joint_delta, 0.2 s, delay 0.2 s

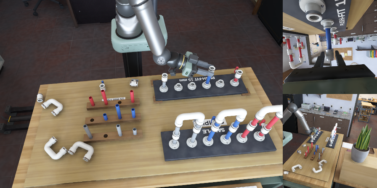R joints 2 37 24 127 116 54 10, 472 342 129, 25 94 -25, -97 26 -1, 35. Torso joints 527. Base. Camera 1077 14 803, -60 2 -80, 8 100 -4

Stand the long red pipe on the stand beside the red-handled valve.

R505489502504493497514500 B500500500
